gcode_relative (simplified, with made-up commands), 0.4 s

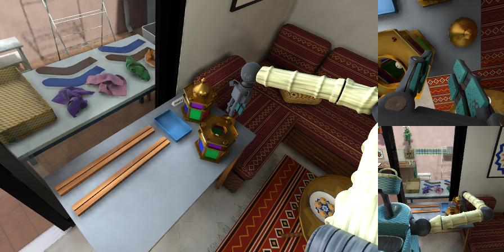R 622 -637 219, -1 1 -100, -34 -94 -1, 42. Base. Camera 278 83 948, 42 -48 -77, -63 -76 13

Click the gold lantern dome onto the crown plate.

G91 G1 X34.8 Y-55.4 Z-39.3 A-0.1 B0.2 C-0.5 S46.1
